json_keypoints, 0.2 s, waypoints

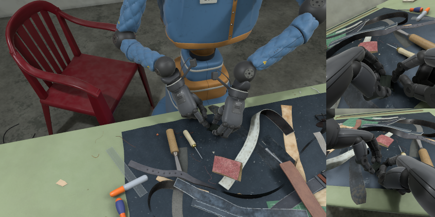R 453 -155 22, -2 63 -77, 96 -19 -19, 0, tips 35 77 94, 29 101 123, 6 40 65, -13 38 59. L 534 -131 15, -12 -31 -94, -97 22 5, 25, tips 16 -10 123, 24 -54 121, 6 -48 117, -14 -42 56. Camera 1084 -437 813, -65 14 -75, 23 97 -2
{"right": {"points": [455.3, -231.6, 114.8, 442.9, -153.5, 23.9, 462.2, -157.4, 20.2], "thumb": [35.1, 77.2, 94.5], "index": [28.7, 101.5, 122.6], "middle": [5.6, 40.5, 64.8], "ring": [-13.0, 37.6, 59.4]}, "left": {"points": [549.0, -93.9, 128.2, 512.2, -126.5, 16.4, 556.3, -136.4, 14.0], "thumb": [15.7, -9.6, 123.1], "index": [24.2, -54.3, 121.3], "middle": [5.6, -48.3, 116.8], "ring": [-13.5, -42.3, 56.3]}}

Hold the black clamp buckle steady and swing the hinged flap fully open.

{"right": {"points": [452.8, -211.4, 111.8, 442.9, -134.3, 19.8, 461.6, -139.8, 15.4], "thumb": [35.1, 77.3, 94.3], "index": [30.7, 120.5, 115.6], "middle": [5.6, 39.8, 64.5], "ring": [-13.0, 37.7, 59.0]}, "left": {"points": [541.1, -97.7, 115.9, 511.7, -132.7, 4.0, 541.2, -139.6, 2.5], "thumb": [17.0, -19.5, 123.0], "index": [23.2, -37.5, 112.4], "middle": [5.6, -55.8, 122.2], "ring": [-13.4, -42.0, 57.0]}}
